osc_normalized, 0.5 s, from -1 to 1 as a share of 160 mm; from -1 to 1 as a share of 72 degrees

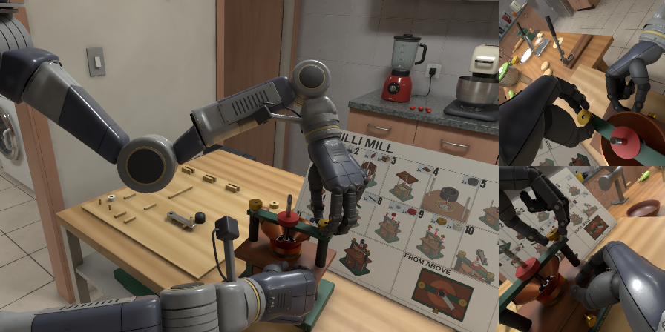R 512 -36 988, 44 80 -41, 88 -48 1, 0, tips 19 34 124, 17 55 124, 6 44 73, -10 40 64, -21 40 58. L 570 -32 1067, 0 -1 -100, -9 100 -1, 23, tips 14 -27 125, 23 -65 125, 7 -64 125, -10 -43 56, -22 -42 51. Base. Camera 270 -473 1392, 31 86 -40, 94 -33 3

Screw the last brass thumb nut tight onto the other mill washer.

[0.000, 0.000, 0.000, 0.000, 0.000, 0.000, 0.93, 0.000, 0.000, 0.000, 0.000, 0.000, 0.000, 0.000, 0.000, 0.000, 0.000, 0.000, 0.000, 0.000, 0.000, 0.000, 0.003, 0.002, -0.003, 0.003, 0.005, 0.808, 0.48, -0.001, -0.007, 0.000, 0.000, 0.000, 0.000, 0.000, -0.014, 0.000, 0.003, 0.009, 0.039, -0.002, 0.011, 0.030, 0.000, 0.000, 0.000]
